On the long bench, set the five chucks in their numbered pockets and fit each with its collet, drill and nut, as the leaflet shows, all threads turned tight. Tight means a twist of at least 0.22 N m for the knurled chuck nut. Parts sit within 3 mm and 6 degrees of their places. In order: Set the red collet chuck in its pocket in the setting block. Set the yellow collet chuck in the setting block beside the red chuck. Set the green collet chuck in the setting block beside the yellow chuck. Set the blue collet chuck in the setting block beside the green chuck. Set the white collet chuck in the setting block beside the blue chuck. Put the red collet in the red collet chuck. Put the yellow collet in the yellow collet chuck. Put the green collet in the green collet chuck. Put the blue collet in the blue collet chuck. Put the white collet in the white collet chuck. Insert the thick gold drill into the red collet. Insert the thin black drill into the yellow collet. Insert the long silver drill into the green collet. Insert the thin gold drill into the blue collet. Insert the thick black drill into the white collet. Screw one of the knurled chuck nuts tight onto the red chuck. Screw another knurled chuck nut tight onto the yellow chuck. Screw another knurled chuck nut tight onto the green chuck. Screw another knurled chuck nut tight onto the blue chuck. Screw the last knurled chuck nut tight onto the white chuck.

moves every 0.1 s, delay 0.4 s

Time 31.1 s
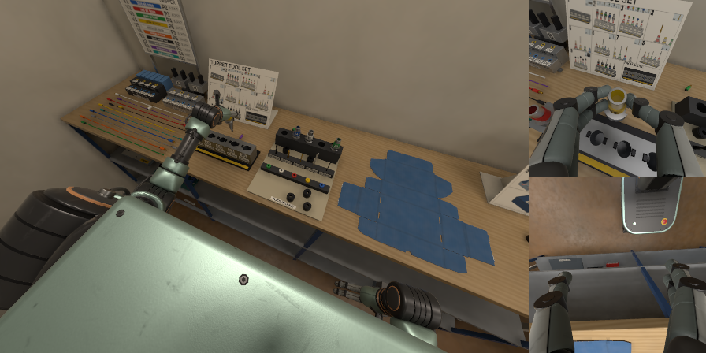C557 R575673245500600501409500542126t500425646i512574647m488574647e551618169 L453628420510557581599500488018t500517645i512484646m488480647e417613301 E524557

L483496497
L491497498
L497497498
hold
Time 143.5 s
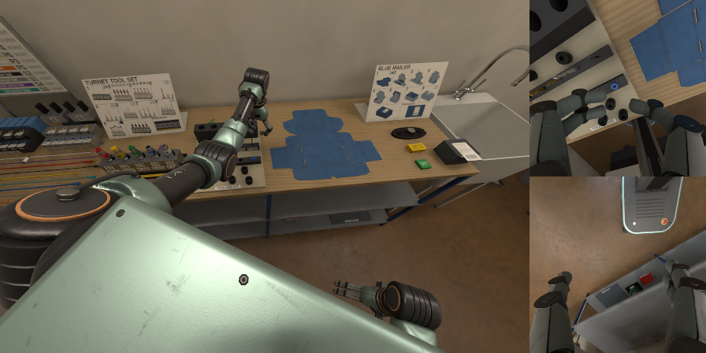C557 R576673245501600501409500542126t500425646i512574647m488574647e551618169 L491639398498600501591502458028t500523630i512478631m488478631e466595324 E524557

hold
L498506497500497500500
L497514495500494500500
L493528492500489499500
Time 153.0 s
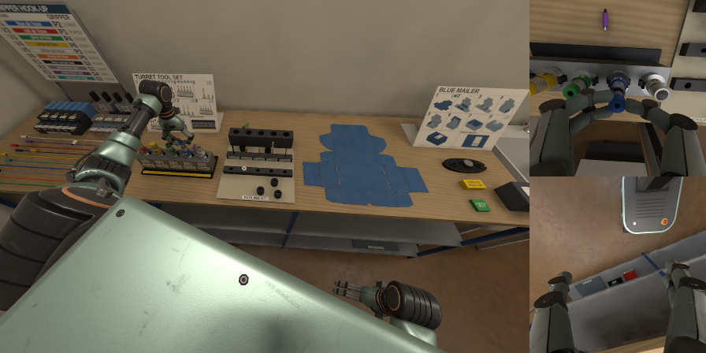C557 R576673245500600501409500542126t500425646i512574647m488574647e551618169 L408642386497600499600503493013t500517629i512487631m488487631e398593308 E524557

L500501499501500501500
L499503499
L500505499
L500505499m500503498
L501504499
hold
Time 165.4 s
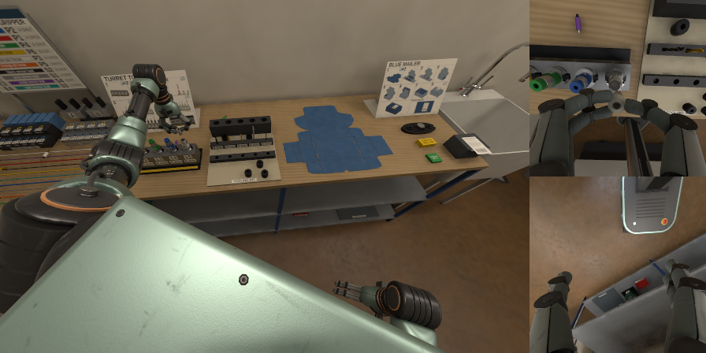C557 R575673245500600501409500542126t500425646i512574647m488574647e551618169 L405634397500600500600500509013t500516629i512486631m488486631e406589318 E524557

L501507498
hold
hold
hold
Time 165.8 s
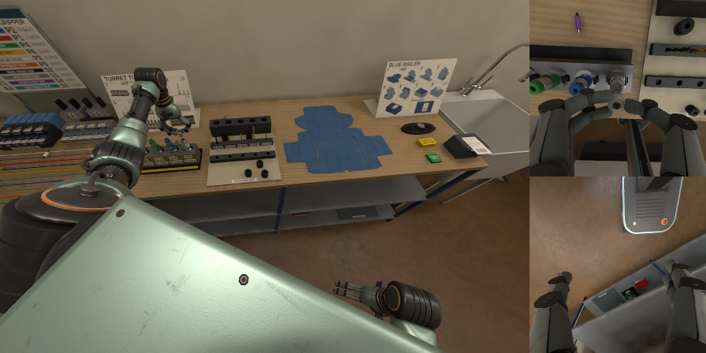C557 R575673245500600501409500542126t500425646i512574647m488574647e551618169 L405637397500600500600500509013t500516629i512486631m488486631e407590318 E524557

L500501498500499502500
L500503498500499503500
L501504499500499503500t500499501m500503498
L501502499500500503500
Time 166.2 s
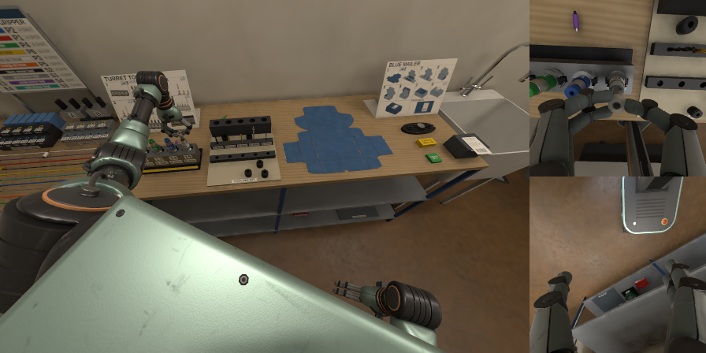C557 R575673245500600501409500542126t500425646i512574647m488574647e551618169 L405640397500600500600500509013t500516629i512486631m488486631e407591318 E524557

hold
L501499498t500497499
hold
hold
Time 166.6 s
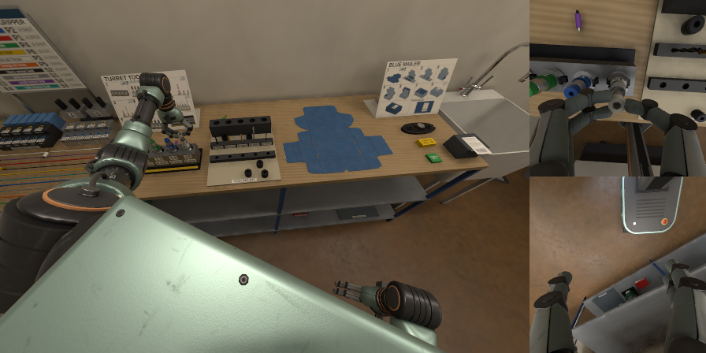C557 R575673245500600501409500542126t500425646i512574647m488574647e551618169 L405641397497600499599503511013t500517630i512486631m488487631e408591318 E524557

hold
hold
hold
L500500499500500498500
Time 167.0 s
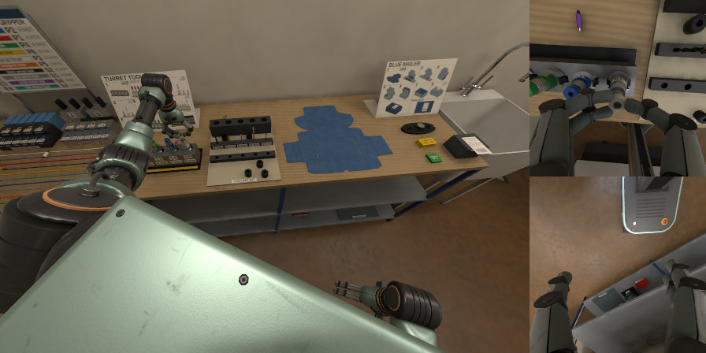C557 R575673245500600501409500542126t500425646i512574647m488574647e551618169 L405642397495600499599505510013t500517630i512487631m488487630e408592318 E524557

L500501498500500497500
L500501498500500497500
L499501498500500497500
L500502499
L500504499
L501503499
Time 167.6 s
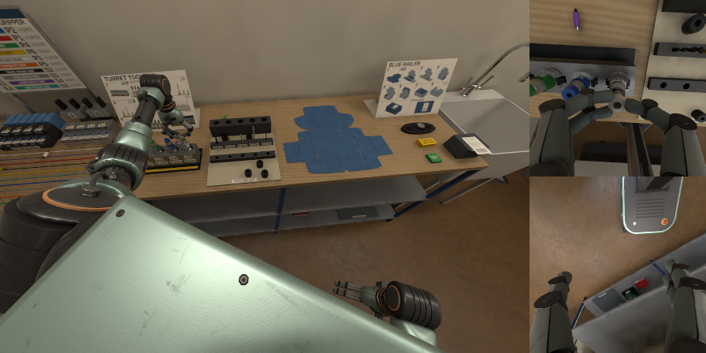C557 R575673245500600501409500542126t500425646i512574647m488574647e551618169 L405642397498600499599502510013t500517630i512487631m488487630e408592318 E524557

hold
L501499498
hold
hold
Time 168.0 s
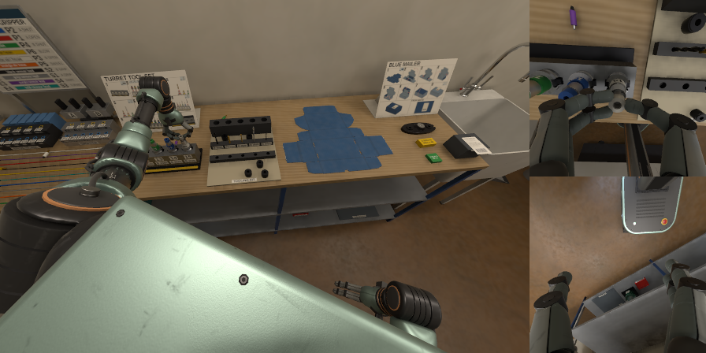C557 R575673245500600501409500542126t500425646i512574647m488574647e551618169 L404644397501600499599500510013t500517630i512487631m488487630e408591318 E524557

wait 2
L500501499
L500504499
L501505498
L501505498
hold
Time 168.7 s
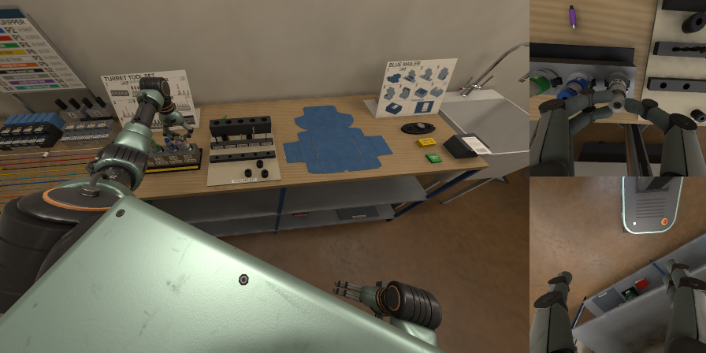C557 R575673245500600501409500542126t500425646i512574647m488574647e551618169 L404644397500600499599500510013t500517630i512487631m488487630e408592318 E524557

hold
hold
Lt500498499i500501500m500501500
Lt500500501i500501500m500501500
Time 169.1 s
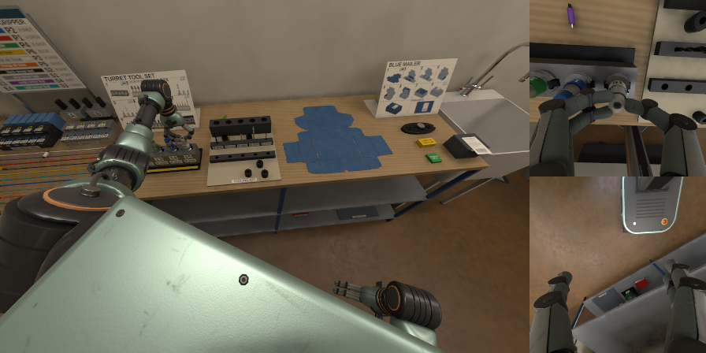C557 R575673245500600501409500542126t500425646i512574647m488574647e551618169 L404647397500600499599500510013t500517630i512487630m488487630e408592318 E524557

Lt500502500i500498500m500498500
Lt500503500i500497500m500497500
Lt500504500i500495500m500495500
Lt500506500i500493500m500493500
Lt500504499i500493500
Li500496500
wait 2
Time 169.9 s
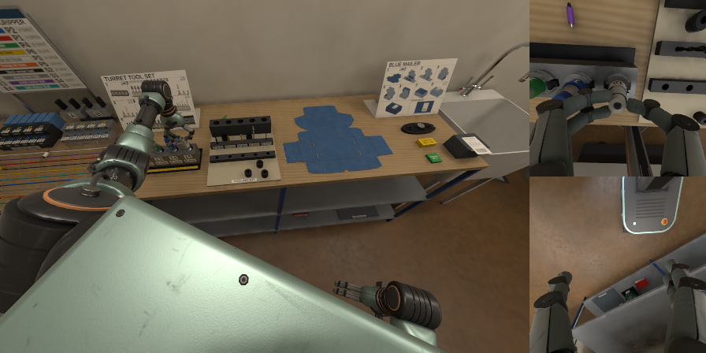C557 R575673245500600501409500542126t500425646i512574647m488574647e551618169 L404647397500600499599500510018t500520630i512484630m488484630e408592318 E524557

L500496499
L500490499
L501480499
L501470498
L500467498
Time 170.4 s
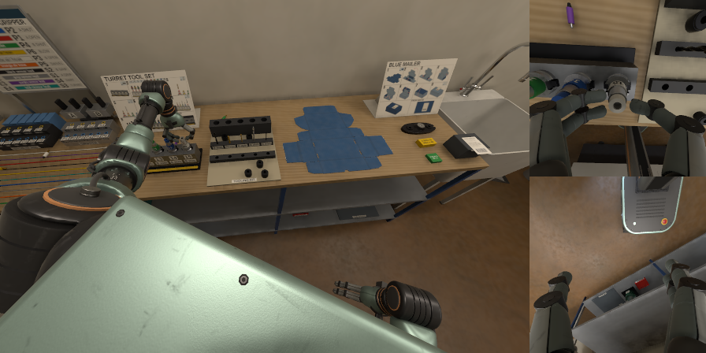C557 R575673245500600501409500542126t500425646i512574647m488574647e551618169 L404647397500600499599500510028t500524629i512478631m488478630e408592318 E524557

L500469498
L501476499
L501484499
L500491499499512500500
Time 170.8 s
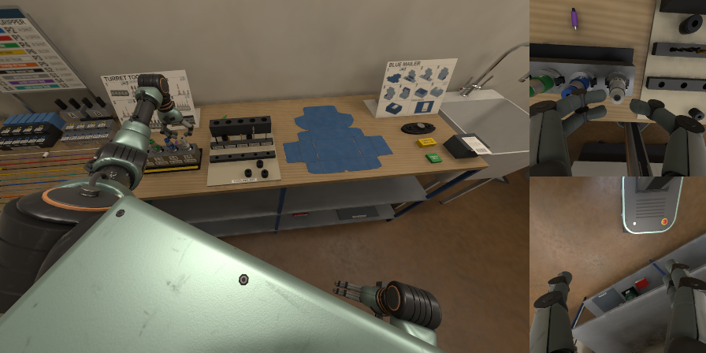C557 R575673245500600501409500542126t500425646i512574647m488574647e551618169 L405640397500600499599500510028t500524629i512478631m488478630e407591318 E524557

L500495499500534500500
L501498498500550500500
L501499498500555499500
L501499498500555499500
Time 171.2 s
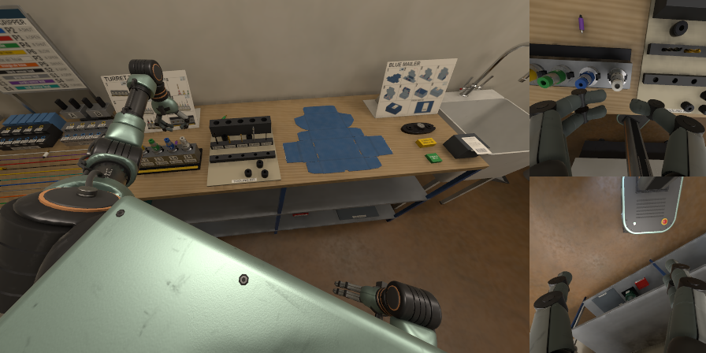C557 R575673245500600501409500542126t500425646i512574647m488574647e551618169 L404630397500600499599500510028t500524629i512478631m488478630e406588319 E524557

L500499498500556499500
L500499498501557500500
L500498499501557499500
L501498499500556499500
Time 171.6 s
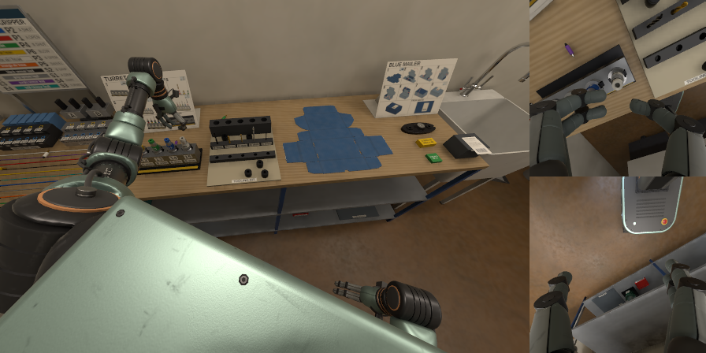C557 R575673245500600501409500542126t500425646i512574647m488574647e551618169 L404630397500600499587499451028t500524629i512478631m488478630e406587319 E524557

L501498499500556500500
L501499498500556500500
L500499498500557499500
L500499498500557499500
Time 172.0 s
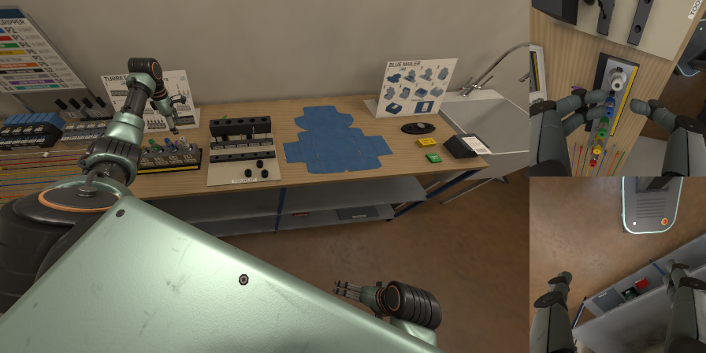C557 R575673245500600501409500542126t500425646i512574647m488574647e551618169 L404630397500600499523499403028t500524629i512478631m488478630e405587319 E524557

L500498499501556499500
L501498499501557500500
L501498498500556500500
L501499498500557500500
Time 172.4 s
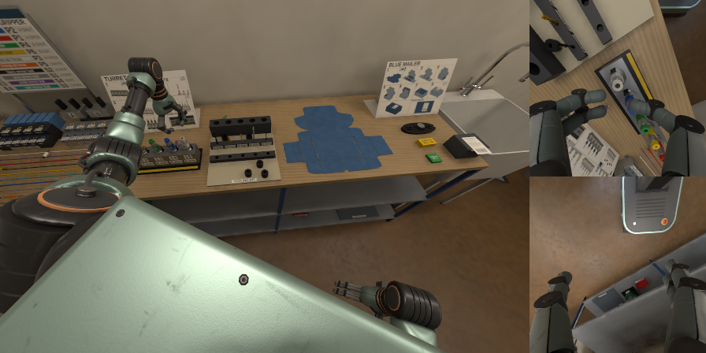C557 R575673245500600501409500542126t500425646i512574647m488574647e551618169 L404630397500600499445499417028t500524629i512478631m488478630e406587319 E524557

L500499499500556499500
L500499499500556499500
L501498498500556499500
L501498498501557500500
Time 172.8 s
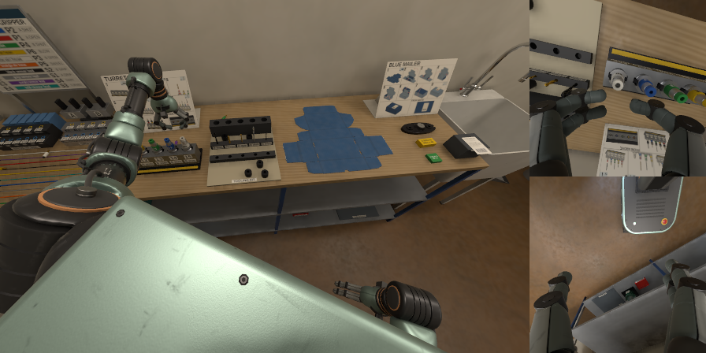C557 R575673245500600501409500542126t500425646i512574647m488574647e551618169 L404630397500600499401500483028t500524629i512478631m488478630e406587319 E524557

L500498498501556500500
L499499499501544501500
L497499500501523503500
L493500503503508507500
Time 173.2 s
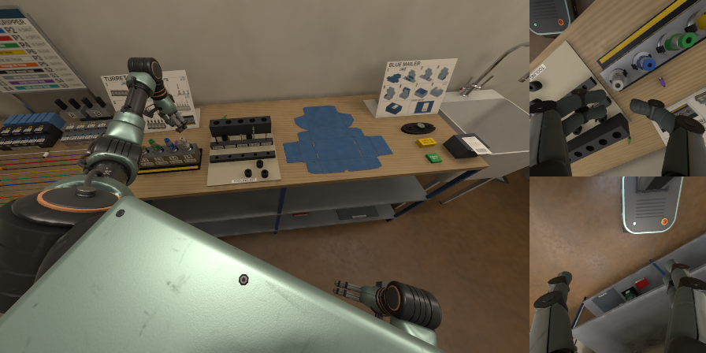C557 R575673245500600501409500542126t500425646i512574647m488574647e551618169 L404630397501600498421501561028t500524629i512478631m488478630e406587319 E524557

L489502505506503511500
L486503506508503514500
L484503506509503516500
L487502505507503513500
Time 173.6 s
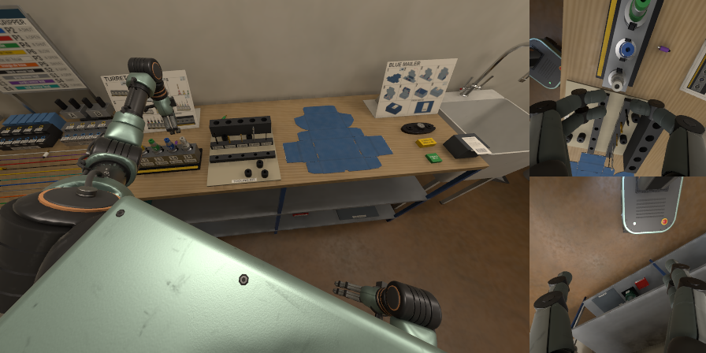C557 R575673245500600501409500542126t500425646i512574647m488574647e551618169 L404630397498600500469500595028t500524629i512478631m488478630e406588319 E524557

hold
L499499499501500502500
hold
hold
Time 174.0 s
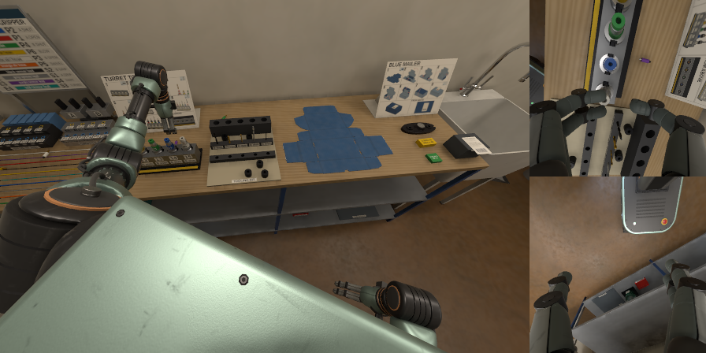C557 R575673245500600501409500542126t500425646i512574647m488574647e551618169 L397631400480597510476485596028t500524629i512478631m488478630e404590316 E524557

hold
hold
L500498498
hold
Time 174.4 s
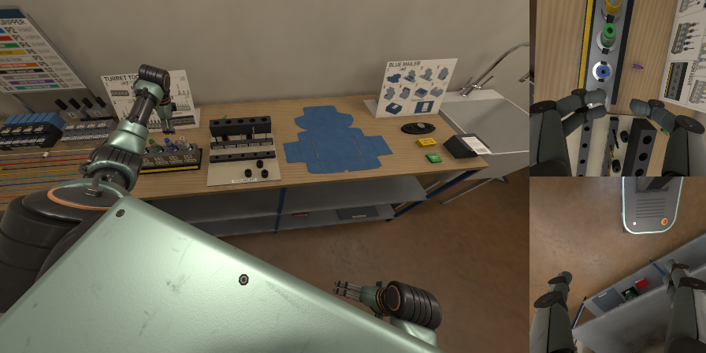C557 R575673245500600501409500542126t500425646i512574647m488574647e551618169 L395632401474596513478481596028t500524629i512478631m488478630e404592315 E524557

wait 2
L495501502504502507500
L489503506507504513500
L489504508509506516500
L491503509510507516500
L495503509510507515500
L497504510510508515500
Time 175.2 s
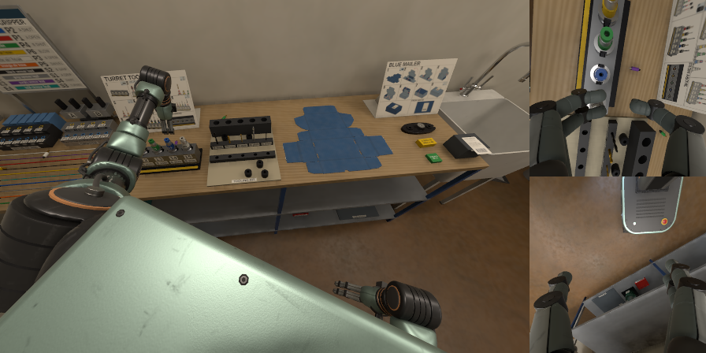C557 R575673245500600501409500542126t500425646i512574647m488574647e551618169 L394632402468593517481476595028t500524629i512478631m488478630e404592315 E524557

L498503510509508514500
L500503509509508514500
L503500509509509514500
L507498509509510515500
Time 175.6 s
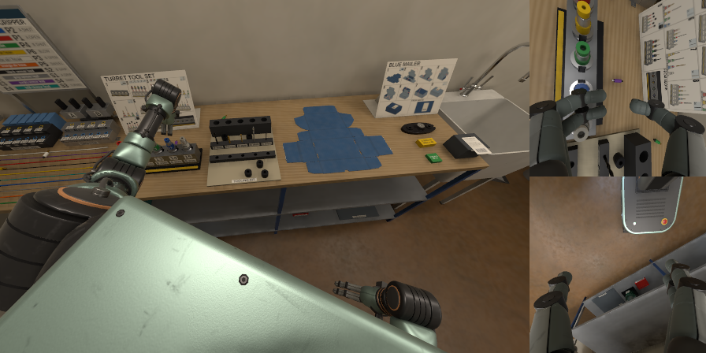C557 R575673245500600501409500542126t500425646i512574647m488574647e551618169 L390634407451581533497461592028t500524629i512478631m488478630e404597310 E524557

L510496509509510514500
L513497508509510514500
L515496507508511513500
L516496507507511513500
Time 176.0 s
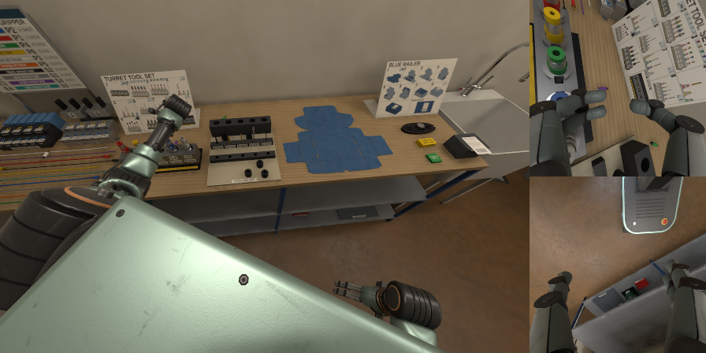C557 R575673245500600501409500542126t500425646i512574647m488574647e551618169 L390635412442565549518451585028t500524629i512478631m488478630e406603306 E524557

L519497506507511513500
L523498504507512514500
L525499503506512514500
L527499503506512513500
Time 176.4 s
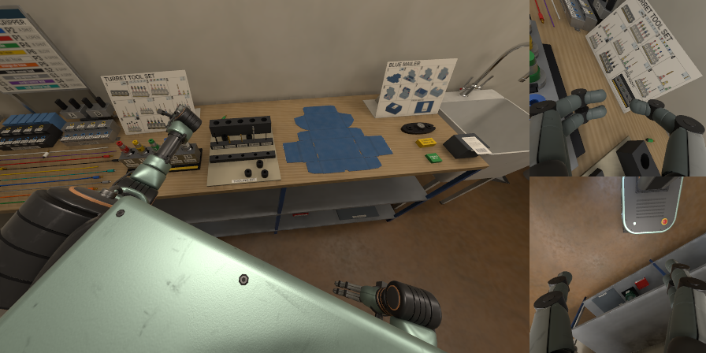C557 R575673246500600501409500542126t500425646i512574647m488574647e551618169 L395633416440546565540447575028t500524629i512478631m488478630e409608302 E524557

L529501502505513513500
L531503500504513514500
L533505499503513514500
L535507498502513514500
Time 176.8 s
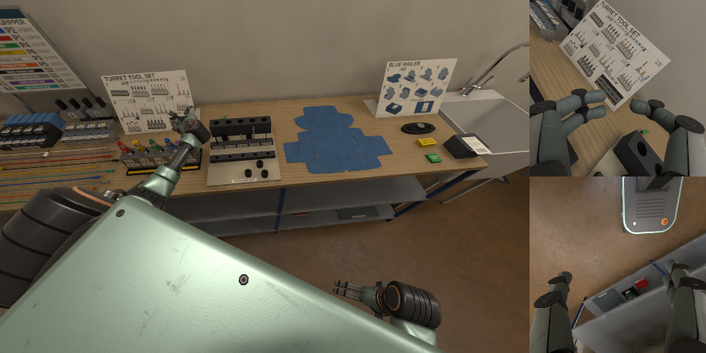C557 R575673246500600501409500542126t500425646i512574647m488574647e551618170 L405633419444528578562452562028t500524629i512478631m488478630e414614298 E524557

L535508497502513513500
L536511496501513513500
L537514495500514513500
L538516494499514513500
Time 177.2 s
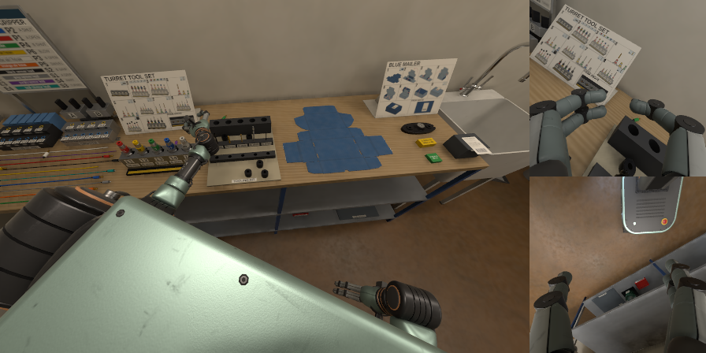C557 R575673246500600501409500542126t500425646i512574647m488574647e551618170 L419634420456514589581463546028t500524629i512478631m488478630e420619293 E524557

L537518493498513513500
L536521493498513513500
L531528494499511511500
L522532496499508508500
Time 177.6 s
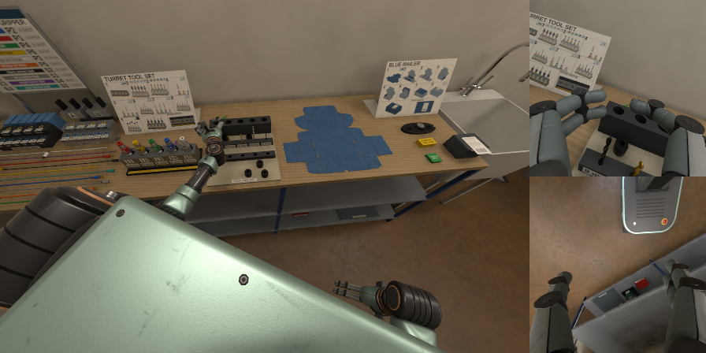C557 R575673246500600501409500542126t500425646i512574647m488574647e551618170 L435640419472506596594480529028t500524629i512478631m488478630e426623289 E524557

L512529498
L505524498500502502500
L501515499
L500509498
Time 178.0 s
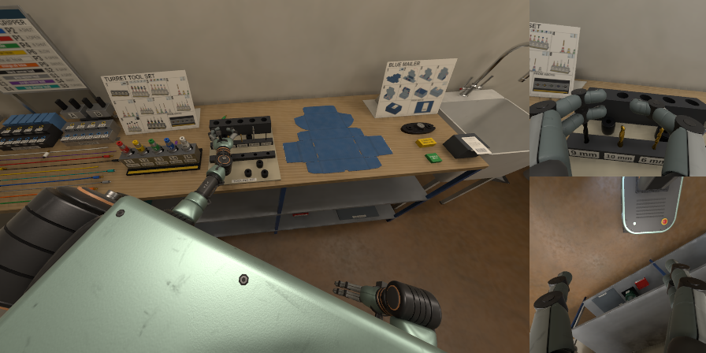C557 R575673246500600501409500542126t500425646i512574647m488574647e551618170 L449650417487505599599497513028t500524629i512478631m488478630e433625286 E524557

L499503499
L499500499
hold
hold
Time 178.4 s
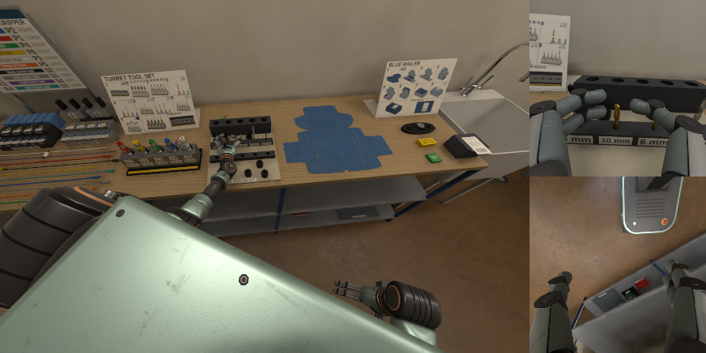C557 R575673246500600501409500542126t500425646i512574647m488574647e551618169 L451660417489505599599500511028t500524629i512478631m488478630e437625288 E524557

hold
hold
L499498500
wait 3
L500502501
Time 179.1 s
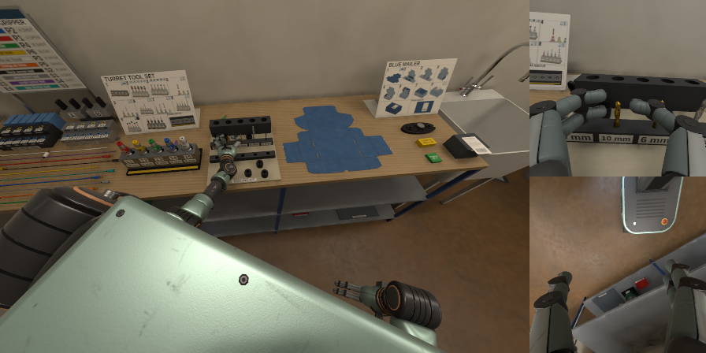C557 R575673246500600501409500542126t500425646i512574647m488574647e551618170 L451660417489505599599500511028t500524629i512478631m488478630e438625288 E524557

L500505503
L499509506
L499511507500501499500
L499510507
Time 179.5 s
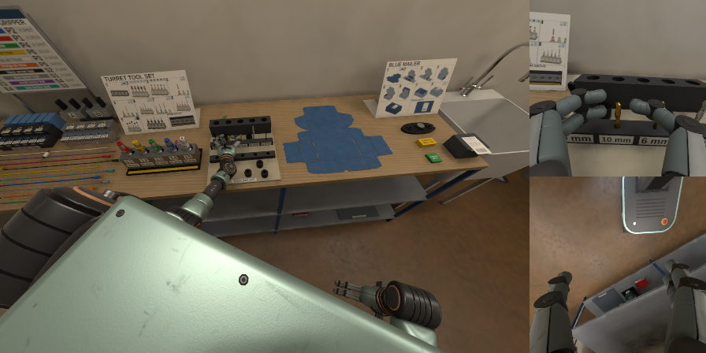C557 R575673246500600501409500542126t500425646i512574647m488574647e551618170 L451660417489505599599500511028t500524629i512478631m488478630e438625289 E524557

L499508506
L500505503
L500502501
hold
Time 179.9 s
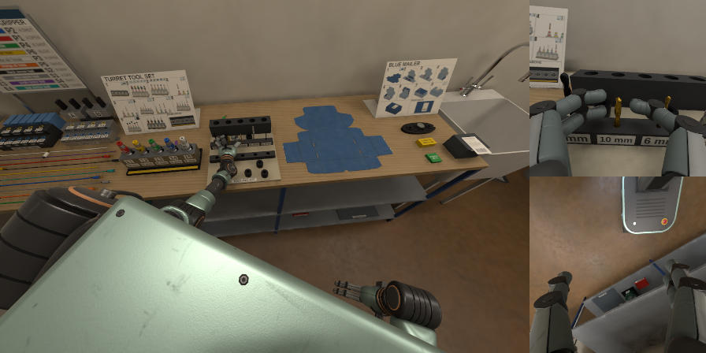C557 R575673246500600501409500542126t500425646i512574647m488574647e551618170 L451665420490505599600499510028t500524629i512478631m488478630e440624293 E524557

hold
hold
hold
hold
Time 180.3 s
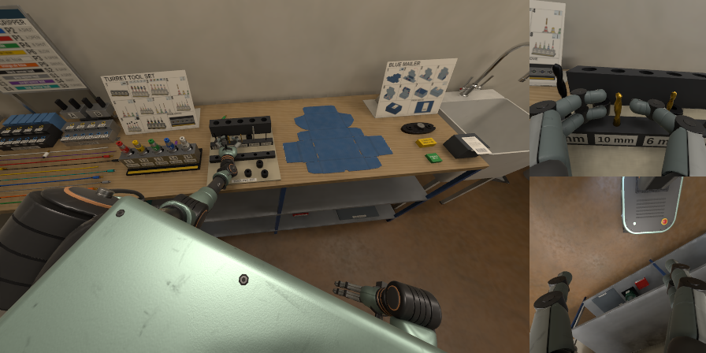C557 R575673245500600501409500542126t500425646i512574647m488574647e551618169 L451667421490505599600499510028t500524629i512478631m488478630e442622297 E524557

hold
hold
L500499500500500501500
L499499501
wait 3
Lt500494500i500505500m500505500
hold
